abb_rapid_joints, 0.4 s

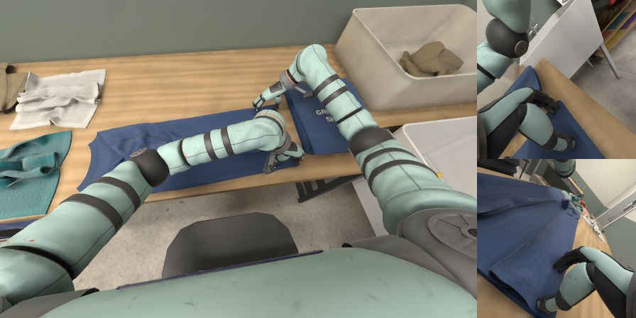R joints 53 39 -23 74 116 -104 -32, 562 -193 816, 0 0 -100, 0 100 0, 53, tips 13 6 104, 18 72 105, 4 72 105. L joints 66 2 -61 91 75 -81 21, 342 -210 816, 0 0 -100, 1 100 0, 51, tips 12 -8 105, 17 -71 106, 4 -71 105. Torso joints 194. Base. Head -9 54. Camera 158 -12 1290, 41 -9 -91, -15 -99 3
T_ROB_R: MoveAbsJ [53.2,39.1,-23.2,74.1,116.0,-104.2,-31.9], vmax, fine, tool0;
T_ROB_R: g_MoveTo 53.4;
T_ROB_R: Set_thumb [12.5,6.3,104.4];
T_ROB_R: Set_index [17.6,72.4,105.3];
T_ROB_R: Set_middle [3.5,72.3,105.2];
T_ROB_L: MoveAbsJ [65.9,1.9,-61.1,90.8,74.9,-80.8,21.1], vmax, fine, tool0;
T_ROB_L: g_MoveTo 50.7;
T_ROB_L: Set_thumb [12.5,-7.8,104.8];
T_ROB_L: Set_index [17.4,-71.5,105.7];
T_ROB_L: Set_middle [3.8,-70.9,105.2];
Set_torso [193.6];
Set_base [0.0,0.0,0.0];
Set_head [-8.6,54.5];

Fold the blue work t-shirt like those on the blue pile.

T_ROB_R: MoveAbsJ [53.3,39.1,-23.3,74.1,116.0,-104.2,-31.9], vmax, fine, tool0;
T_ROB_R: g_MoveTo 53.1;
T_ROB_R: Set_thumb [12.9,6.7,104.6];
T_ROB_R: Set_index [17.5,72.6,105.3];
T_ROB_R: Set_middle [3.5,72.5,105.3];
T_ROB_L: MoveAbsJ [65.9,1.9,-61.2,90.7,74.9,-80.7,21.0], vmax, fine, tool0;
T_ROB_L: g_MoveTo 59.8;
T_ROB_L: Set_thumb [12.6,-2.8,103.7];
T_ROB_L: Set_index [18.4,-75.1,104.5];
T_ROB_L: Set_middle [2.8,-74.8,105.2];
Set_base [-0.1,0.1,0.0];
Set_head [-8.6,54.4];
